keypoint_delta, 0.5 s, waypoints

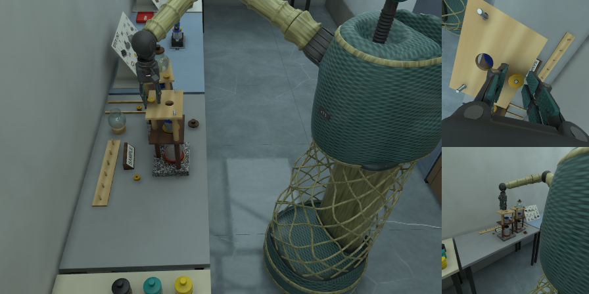R -252 873 1190, 1 100 -1, -97 1 -23, 39. Base. Camera 1972, 2 69 72, 100 -2 0

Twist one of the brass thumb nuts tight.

R501500500458501543539500457 B500500500
